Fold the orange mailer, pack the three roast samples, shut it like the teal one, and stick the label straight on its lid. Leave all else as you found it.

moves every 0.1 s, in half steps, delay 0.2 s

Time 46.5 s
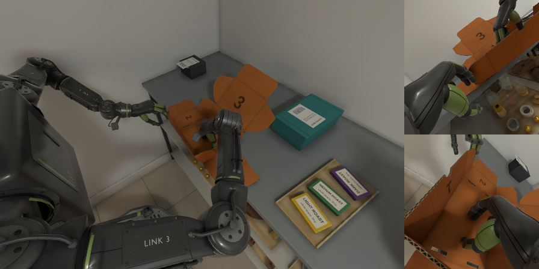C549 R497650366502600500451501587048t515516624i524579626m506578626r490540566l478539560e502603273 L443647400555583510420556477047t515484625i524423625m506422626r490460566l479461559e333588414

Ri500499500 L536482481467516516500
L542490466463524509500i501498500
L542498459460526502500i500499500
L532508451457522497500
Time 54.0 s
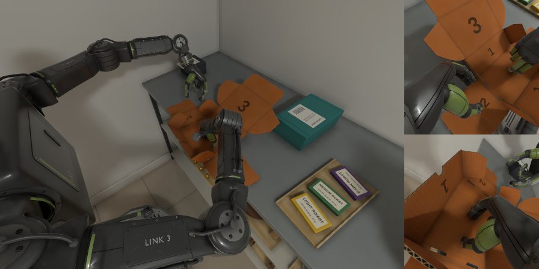C549 R497650366501600500451500587046t515517624i523578625m506578625r490540566l478539560e502603273 L480629417472579446406466499047t515484625i524422625m506422626r490460566l479461559e402577414

Ri501500500 L502480494520546480500
L506488487514544479500
Rt500499500i501499500 L509494482510544480500
Rm500501502 L510496480510544480500
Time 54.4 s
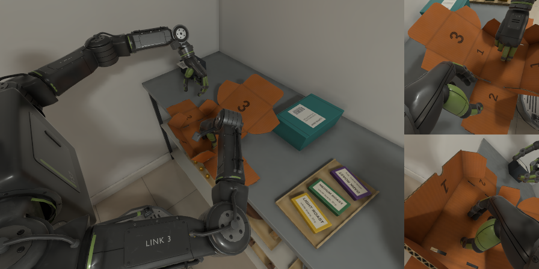C549 R497650366501600500451501587047t515516625i523579626m506578626r490540566l478539560e502603273 L480623418470591472407479529047t515484625i524422625m506422626r490460566l479461559e403573414

L511498480510542480500
L512498478508542479500
Rt500500499m500502501 L512496478508542479500
L510496480510544480500e510498494
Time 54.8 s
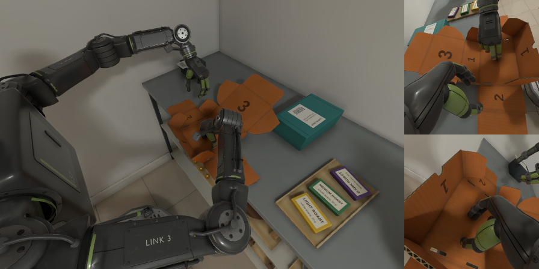C549 R497650366501600500451501587047t515516625i524578626m506578625r490540566l478539560e503603273 L482622415478597487419489557047t515484625i524422625m506422626r490460566l479461559e404574413

L509498482510544480500
L509498482508542479500
Ri501499499 L509498482508542479500
L509498482509542482500
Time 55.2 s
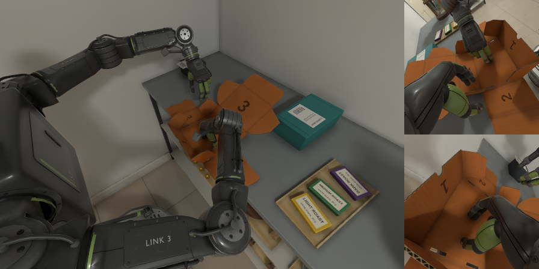C549 R497650366501600500451500587047t515516624i524578626m506578625r490540566l478539560e502603273 L485622411492600499441496580047t515484625i524422625m506422626r490460566l479461559e406575412

Rt500500501 L507498487505526489500
Ri500499500 L503500495501508496500
Ri500499501
Ri499499501
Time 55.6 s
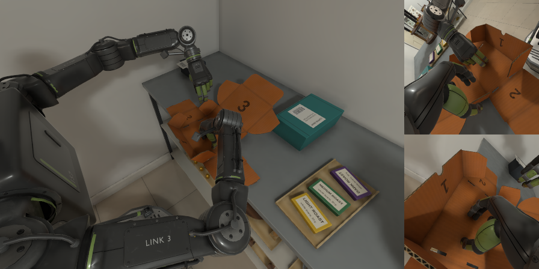C549 R497650366501600500451501587047t515516624i524578625m506578625r490540566l478539560e502603273 L487622408506600504464498593047t515484625i524422625m506422626r490460566l479461559e408576411

hold
Lt500502500i500497501m500499500r500500501
Rm501501502 Lt500510501i499488502m500492501r500502510l500500502
L498498499t500520500i498482501m499482501r498492536l501501523
Lt500523499i497477498m498478501r496462553l498480545
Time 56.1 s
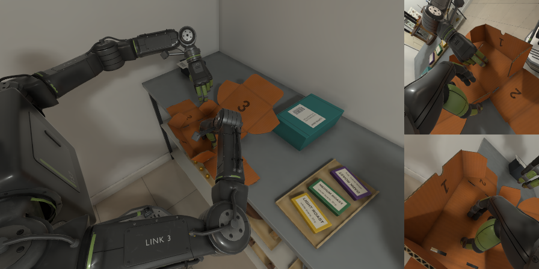C549 R496650366501600499451501587046t515516625i524577625m506578625r490540566l478539560e502603273 L487622408506600504465498594048t515485625i524421626m506422626r490460566l479461559e408576411

Rt501500500i499500500 Lt500518497m498480499r495435542l491446542
Lt500510498r497443519l492440521
Li500497499r502472502l495456498
Ri499501501 Lr502489498l501483494
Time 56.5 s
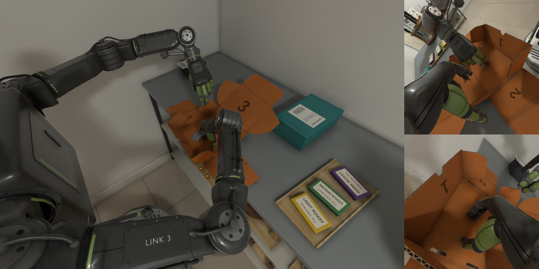C549 R496650366501600500451501587046t515516625i524577625m506578625r490540566l478539560e502603273 L487622408506600504465498594095t515508624i521397625m505399627r486427621l476442605e408576411

Ll501492496
L501500498t500496501i500506501m500504499r500502499l500505502
Ri499501500 L501508498t500489501i500516501m500512499r500511500l500511504
L500520500t500485501i500515501r500512500
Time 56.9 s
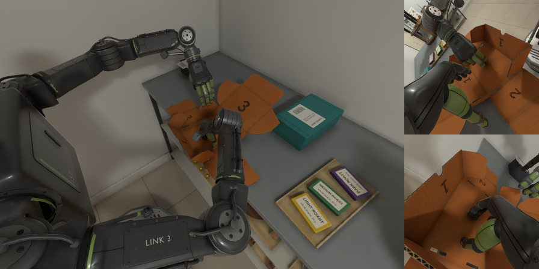C549 R496650366501600500451501587046t515516625i524577626m506578626r490540566l478539560e502603273 L487622408506600504465498594096t515512623i521394624m504394626r487395622l473400605e408576411

Ri499502500 L498526499t500487500i500512500m500513500r500512500l500513501
Rm501501501 L498526499t500488500i500512500m500513501r500512500l499508499
L500526500t500487500i500512500m500513501r500512500l499506499
Ri500501500 L500526500t500487500i500512500m500512500r500512500l499509499
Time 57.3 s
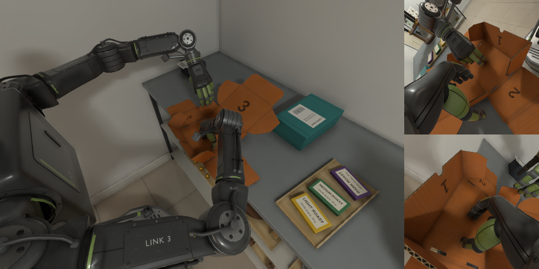C549 R497650366501600500451501587047t515516625i523577626m506578625r490540566l478539560e502603273 L487626408506600504465498594074t515498624i521411625m504407625r487408622l473415610e408578411

L499526498500502500500t500489500i500512500m500512500r500512500l500512500e505506497
Rt500499500 L499526498t500490500i500512500m500512500r500512500
L498524499t500491500i500505500m500512500r500512500
Ri501501500 L498526499t500491500i500505500m500506500r500505500l500501500
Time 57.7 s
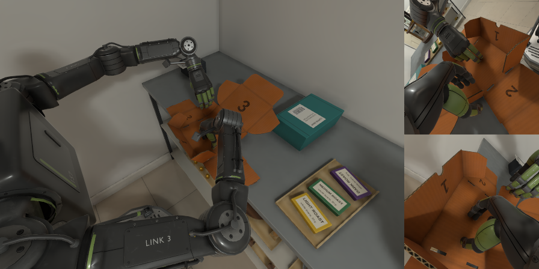C549 R497650366501600500451501587047t515516624i523578625m506578625r490540566l478539560e502603273 L487632408506600504465498594043t515483624i521426625m504423625r487423622l472428609e408581411

L500526500t500497500m500504500r500504500
L501524498t500496500
Rt499500500 L499514498t500496499i500503499m500503499
Lt500498500i500501500m500501500
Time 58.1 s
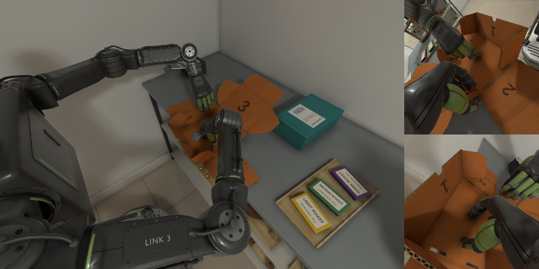C549 R497650366501600500451501587047t516516624i524578625m507578625r490540566l478539560e502603273 L487638408506600504465498594024t515473624i521434626m504434626r487433622l472433609e409583410

hold
Ri500500501 L500498500i500499500
hold
Lt500495500i500505500m500505500r500505500l500505500
Li500504500m500506500
Lt500495500i500504500m500506500r500506500l500505500
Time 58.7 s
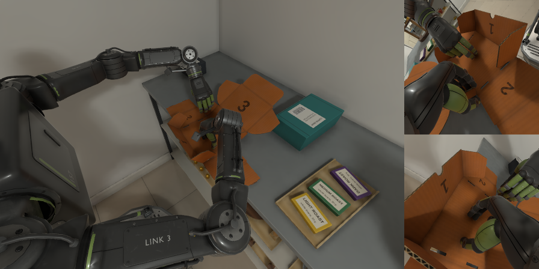C549 R497650366501600500451501587047t515516624i524578625m507578625r490540566l478539560e502603273 L487640408506600504465498594021t515471624i521436625m504435626r487435622l472433609e409584410

Lt500495500i500505500m500506500r500506500l500505500
Rt498499500i501500500 Lt500496500m500506500r500506500l500505500
Lt500495500i500505500m500506500r500506500l500505500
Lt500495500i500505500m500505499r500506500l500505500
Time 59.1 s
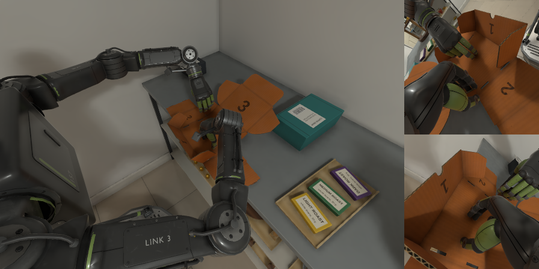C549 R497650366501600500451500587047t515516624i523578626m507578625r490540566l478539560e502603273 L487640408506600504465498594009t515465625i521441625m504442626r487441622l472439609e409584410

Lt499500500i500505500m500501499l500505500
Rm500501502 Lt500495498i500502499m500503498r500505500l501506500
Lt502482493i499507496m500506497r501503499
Lt504470486i499512494m500508496r501505498
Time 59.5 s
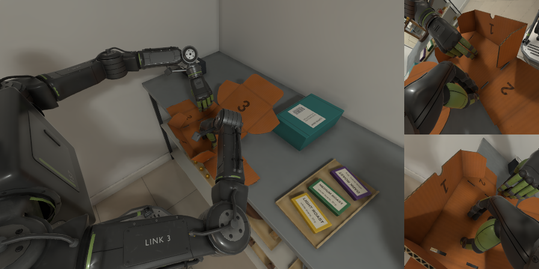C549 R497650366501600500451501587047t515516624i524578625m507578625r490540566l478539560e502603273 L487640408506600504465498594002t515463625i521446626m504446626r487448622l472445609e409584410

Lt504468484i499515493m501509496r501506497l500501500
Rm500501501
hold
Rt499500500 Lr502507497
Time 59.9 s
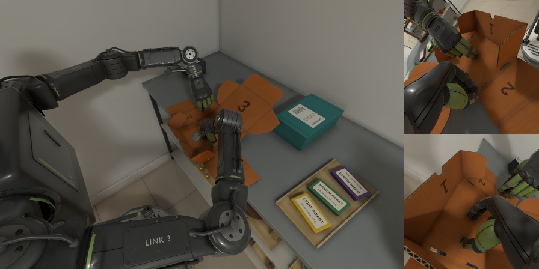C549 R497650366501600500451501587047t515516624i524578625m506578625r490540566l478539560e502603273 L487640408506600504466499594000t515460624i521447625m504447625r487449623l473450609e409584410

Lm500510495
Rm499501501
hold
L496500501502498501500
L489504495505498491500
L483510487508494484500
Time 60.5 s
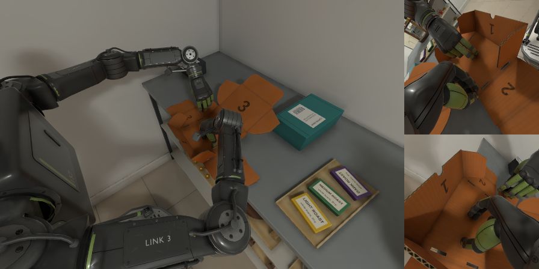C549 R497650366501600500451501587047t515516624i524578625m506578625r490540566l478539560e502603273 L487640408506600504466499594000t516460624i522447625m504447625r488449622l472450609e409584410

Rm500500501 L478514480512482478500
L478520473512470478500
L482524473510464480500t504470485m500508496e431500525
L488524474508460484500i498513494r501508496l501502499
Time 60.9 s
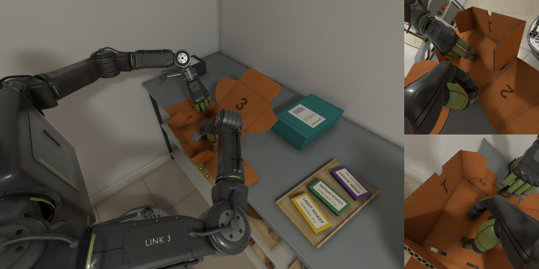C549 R497650366501600500451501587047t515516624i524578625m506578625r490540566l478539560e502603273 L485641406517598510460497592000t515460624i522448625m504448625r488449622l472450609e397586416

L494524476507456487500
L498526477506456491500t506469485i497511495
Rt500499500 L501526480506456493500
L505524483504454493500
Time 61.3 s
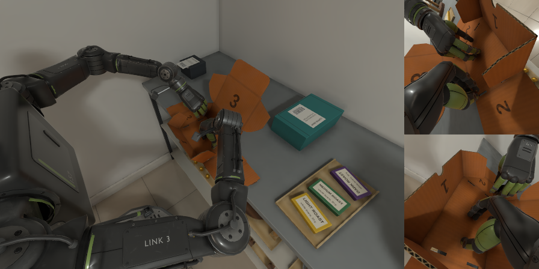C549 R497650366501600500451501587047t515516624i524578625m506578625r490540566l478539560e502603273 L484644400526593525436497577000t514461624i523450624m503448625r487448622l472447610e386584420

L507520487504454493500
Rm500499501 L509516490505454495500t508469484i501510495m501507497l500505498
Ri500499500 L507520496503464497500
L502526501499478496500
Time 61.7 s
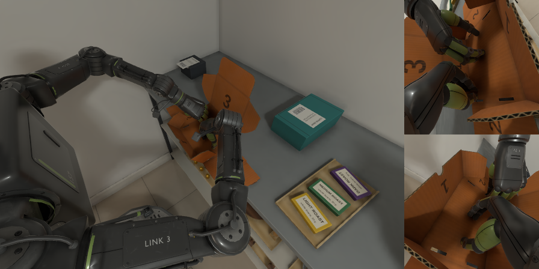C549 R497650366501600500451501587047t515516624i524578625m506578625r490540566l478539560e502603273 L486647396522589539416497554000t513461624i519449624m503448625r487447622l473446610e388585419

L497520503t507469485l498504499
L495518505498494501500
Rt500498500i501498500
Rm500499502
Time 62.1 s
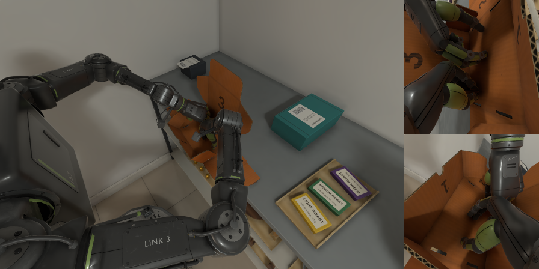C549 R496650366501600500451501587047t515516624i523578625m506578625r490540566l478539560e502603273 L487649395519587545409499540000t514461624i521450624m503449625r487448622l473448609e391590417

R501520490 Li499509496l497503499
R501498488
R502468486m501499502
R501438480498506499500t501501500i500501500
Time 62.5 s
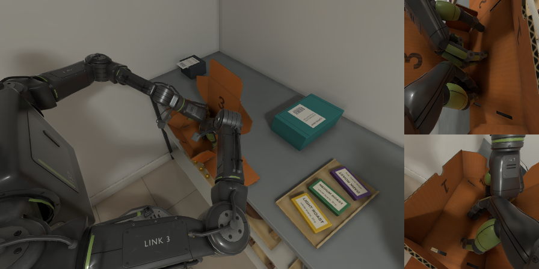C549 R496650366501600500451501587048t514515624i524577625m506579626r490540566l478539560e502603273 L487649395518587545408498540000t514462624i521450624m503449625r487449622l473448609e391590417

R501416471502512499500i499501500m500500498
R504418462505514497500 Lt508468484i499508497m501505498
R506424454507516498500t500501500
R510444440508522502500e514474423
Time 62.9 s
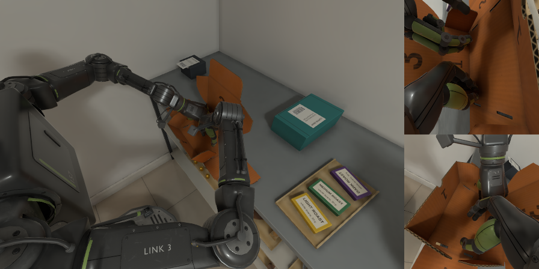C549 R497636360502600500456501590047t515515624i524577625m506577626r490540566l478539560e505598268 L488649395518587545408498540000t514462624i521450623m503449625r487449622l472449609e391590417

R515462427510526503500e507484403
R521484413514532504500
R523502405515536504500
R523510405517538505500
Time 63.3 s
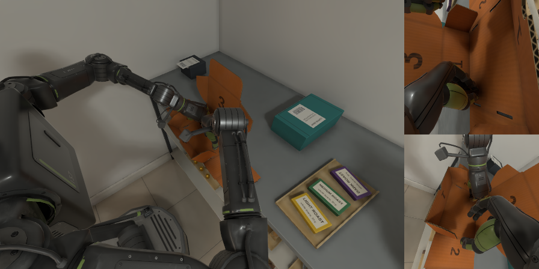C549 R500626346503600507472494596047t515516624i523577625m506578625r490540566l478539560e508593251 L487649395518588545408498540000t515462624i521450624m504449625r487449622l472449609e391590417

R519514412517538505500
R513520429516540502500
R506526446514544502500
R497530464514544502500
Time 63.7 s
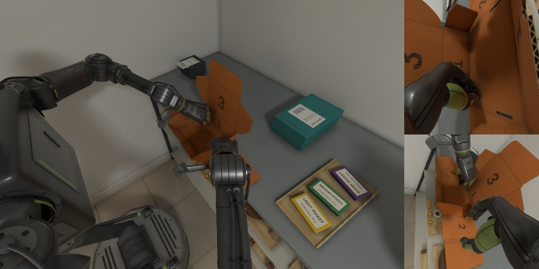C549 R504628326504598519502481598047t515516624i523577625m506578625r490540566l478539560e501593222 L487649395518587545408498540000t515462624i521450624m504449625r487449622l472449609e391590417

R492532477512546501500
R490534483512548501500 Lt508468484i499507497r501508496
R489534487512548501500
R489534487512548501500
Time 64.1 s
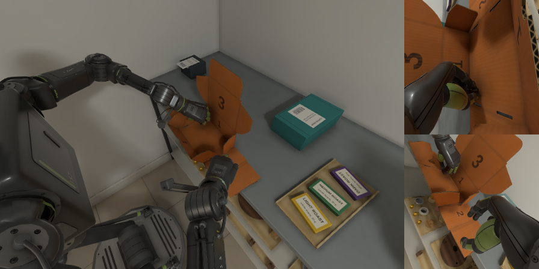C549 R504635319511596527534471589047t515516624i523577625m506578625r490540566l478539560e493593209 L487649395518587545408498540000t515462624i521450624m504449625r487449622l472448609e391590417

R489532487515548500500
R487536488516546496500
R483542487514542493500e468566510
R477548484520534487500
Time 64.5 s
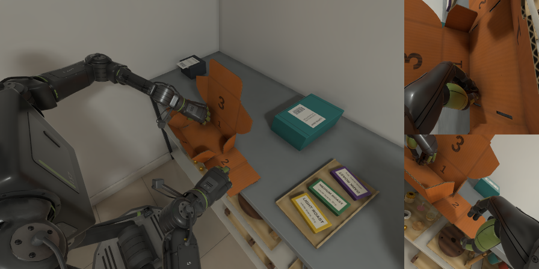C549 R501642316522592532563462568047t515516624i523577625m506578625r490540566l478539560e488603208 L487649395518588545408498540000t514462624i521450624m504449625r486449622l472449609e391590417

R474558483526526480500
R466564481530518473500
R463566482529514468500e426558491
R461570481530512466500e429556502
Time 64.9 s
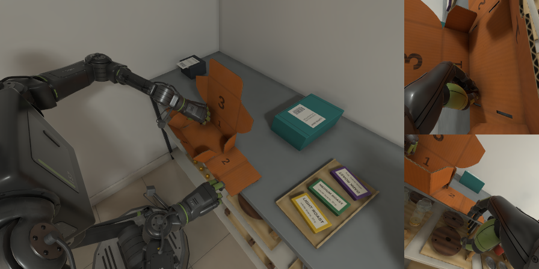C549 R497653312539583540571445544046t515516624i523577625m506578625r490540566l478539560e477617208 L487649395518588545408498540000t514462624i521450624m504449625r486449622l472449609e391590417

R461570483530512465500e432558515 Lt509468484i499506498m501504499l497503499
R468548489522508473500
R486518498
hold
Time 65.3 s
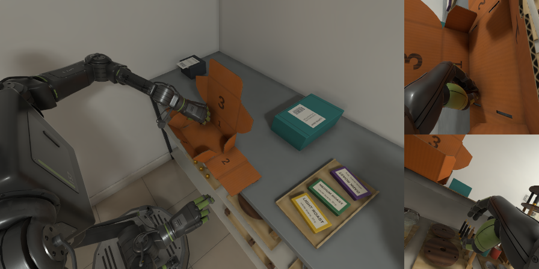C549 R489668308561560551558422523046t515516624i523577625m506578625r490540566l478539560e461630208 L487649395518588545408498540000t514462624i520450624m504449625r486449622l472449609e391590417

hold
hold
hold
hold
R503498505
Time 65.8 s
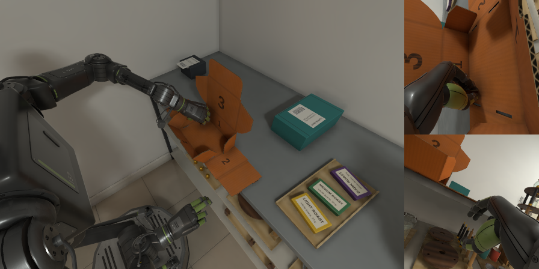C549 R489668308563557552555420521046t515516624i523577625m506578625r490540566l478539560e459632209 L487649395518588545408498540000t514462624i520450624m505449626r486449622l472449609e391590417

Lt510467483i500505497r503509495
hold
hold
Rt500499500i500503500 Lm500505497r501507496
Rt500488501i500515499m500508500r500500503l501500501
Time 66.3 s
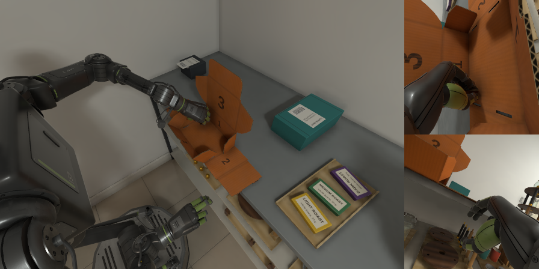C549 R489668308563557552555420521046t515516624i523577625m506578625r490540566l478539560e459632210 L487649395518588545408498540000t515461624i520450624m505449626r488449621l472449609e391590417

Rt499471498i499534493m500523498r499507526l501499512
Rt499458489i498543485m499540490r495540547l497517539
Rt499463484i497532487m498538487r493577538l492558541
Rt498475485i498520489m498530486r495576515l488582513
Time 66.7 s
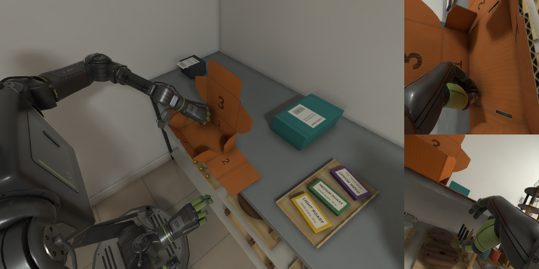C549 R489668308563557552555420521071t515504625i523593624m506587625r491540573l479538563e459632210 L487649395518588545408498540000t515461624i520449623m505448625r488449621l472449609e391590417

Rt501488490i499509494m499515491r503553492l491565489
Rr504521491l499530483 Lt509468484i500505499r501507496l498504499
Rr503510494l502509491
R510514503501496496500l502506493
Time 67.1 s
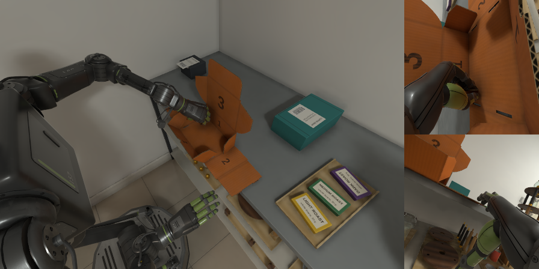C549 R489668308563557552555420521096t513465609i521628609m504628610r484621610l468614595e459632210 L487649395518588545408498540000t515461624i520449623m505448625r488449621l472449609e391590417

R529542508504486493500l500504495
R544552514505484491500
R552536522504488493500
R549510527
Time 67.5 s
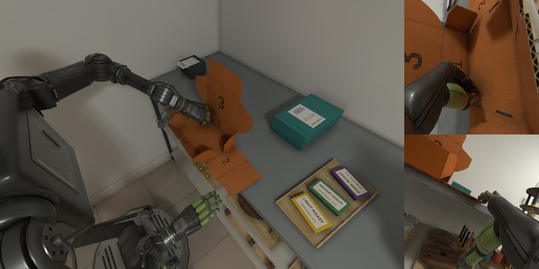C549 R492673309562555556552418523096t515464607i521630607m504630609r487631604l470624585e461632211 L487649395518588545408498540000t515461624i521450624m505448625r488448621l472449609e391590417

R540488527500496500500
R528468520501494502500 Lr501506497l499504499
R511446511504488507500
R500434508504480516500
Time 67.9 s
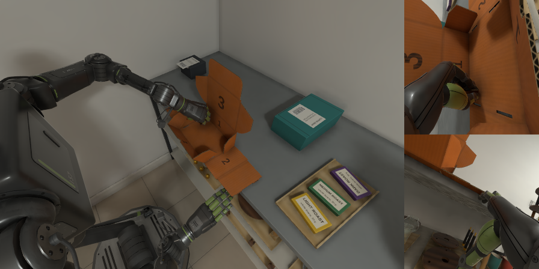C549 R502676314560552561548416524096t515464607i521630607m504630609r487631604l469625583e465633215 L487649395518588545408498540000t515461624i521450624m505448625r488449621l472449609e391590417

R499430510501474521500m500501499
R499430512497470526500
R493430513494468530500i501501499
R488430513490468530500i501501498e546416475
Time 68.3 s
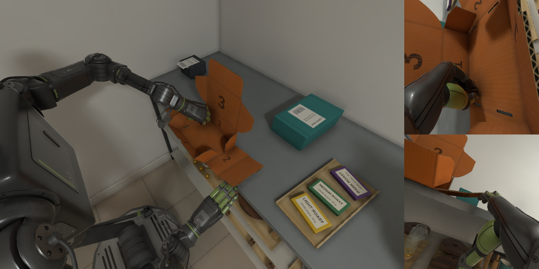C549 R503663317546556569553420530096t515464607i520629608m504630608r487631604l469625583e472623209 L487649395518588545408498540000t515461624i521449624m505448625r488449621l472449610e391590417

R485432517484470531500i501502498e545418485
R484444514485476525500
R489470510493488513500
Ri501502499
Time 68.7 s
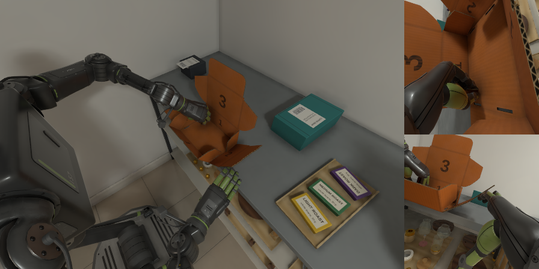C549 R500649320515569571560437549096t515464607i521629607m504631608r487631604l469625583e482606203 L488649395518588545408499539000t515461624i521448624m505448625r488449621l472449610e391590417

hold
Ri502502499 Lr500505497l500504498
Ri502501499
R498498501
R496500501
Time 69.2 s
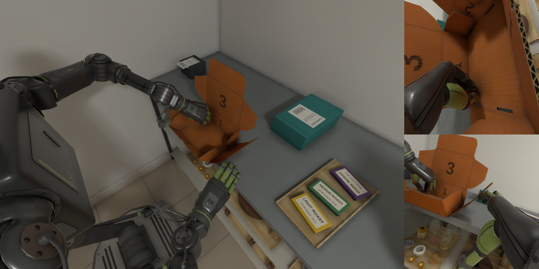C549 R498646320507572569561442554096t515464607i521630606m504631608r487631604l469625583e484602203 L488649395518588544408499539000t515461624i521448624m505448625r487449621l472450609e391590417

Ri501500500
hold
hold
R510480509492490506500t500507506i500489510m500489509r500489509l503491510
R522462518486480515500t500512509i500487511m500488510r500488510l503490511
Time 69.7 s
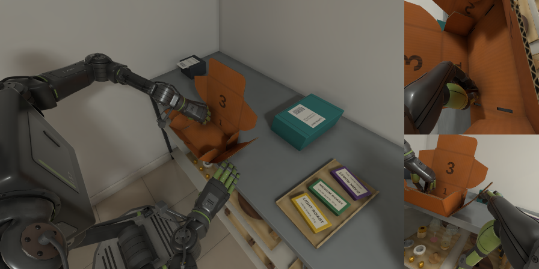C549 R498646320507572569561442554096t515464607i521631606m504631608r487631604l469625583e483602203 L488649395518588544408499539000t515461624i521449624m505448625r487449620l472450609e391590417

R523452521483480516500t500511509i500488510m500488510r500488510l502489511
R511454520486484515500t500508506i501487509m500488509r500488508l501489509 Lr501504498
R504456518486488515500t500505503i501488507m500488507r500487508l500489508
R497458520484494514500t500504502i501486506m500487505r500487505l500490507e527458522
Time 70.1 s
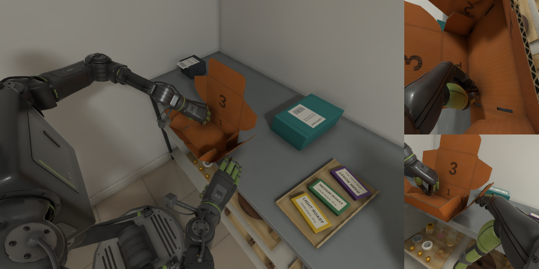C549 R501640323494577563560453565096t515473615i520618617m504620617r487620614l472616594e489594205 L488649395518588544408499539000t515461624i521449624m505448625r487449620l472450609e391590417

R491458525484496512500t500504502i501492503m500494502r500492503l500496503
R485462527484496512500t500506503m500496501r500496501l500497502
R484466529487498511500t500509505i501498501m500496501r500497500l500498501
R484474531489498510500t500511505l500497501
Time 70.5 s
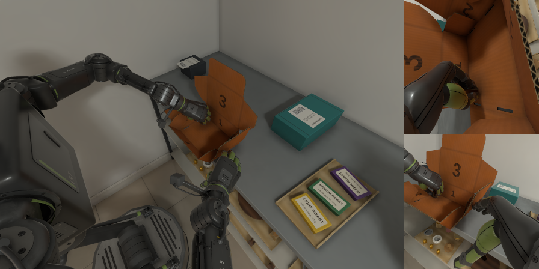C549 R501632326481582553561467572096t515480619i520603625m504606625r487605621l472604602e495585210 L488649395518588544408499539000t515461624i521449624m505448625r487449620l472450609e391590417

R484480531492498506500t500506501i500495501l500498501
R478488529496506501500t500517503i500490502m500494500
R472496528502516494500t501529504i500484502m500490500
R473504522512516487500t500500501i501505499m500501500
